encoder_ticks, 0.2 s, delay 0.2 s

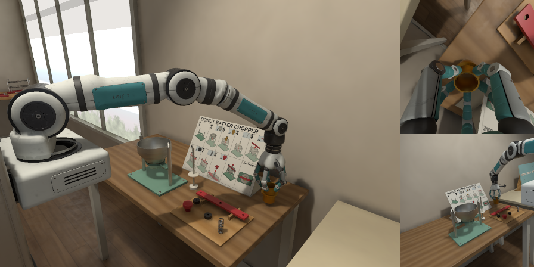R joints 22 78 42 0 60 -99, 736 -268 90, 0 0 -100, 21 98 0, 44, tips 0 -31 146, 28 -9 146, 17 24 146, -17 25 146, -30 -10 146. Torso joints 786. Base. Camera -89 -682 609, 68 66 -32, 70 -72 -1
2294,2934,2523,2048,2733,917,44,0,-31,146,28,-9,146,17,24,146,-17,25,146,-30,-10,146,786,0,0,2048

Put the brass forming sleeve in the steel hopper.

2294,2917,2532,2048,2742,918,29,0,-12,137,-1,1,129,1,1,131,-1,1,130,1,0,129,786,0,0,2048
